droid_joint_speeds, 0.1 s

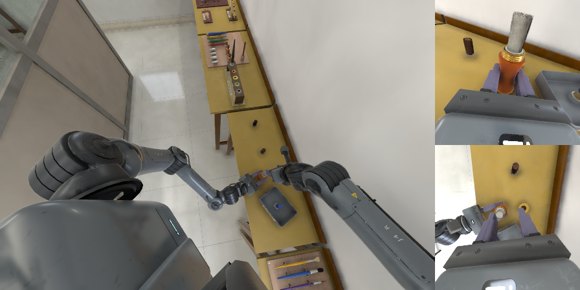R joints 88 22 -109 100 -55 -11 -85, 476 -15 174, 17 24 -96, 94 -34 8, 46. L joints 19 12 -94 71 68 -23 -144, 462 -6 38, 96 -16 -21, -16 -99 -1, 34. Torso joints 518. Base. Camera 195 44 825, 23 28 -93, 78 -63 0

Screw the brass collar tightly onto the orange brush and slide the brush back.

[0.10, -0.28, -0.23, -0.75, -0.10, 0.55, -1.06, 0.38, 0.00, 0.00, 0.00, 0.00, 0.00, 0.00, 0.00, 1.00, 0.000, 0.000, 0.000, 0.00]
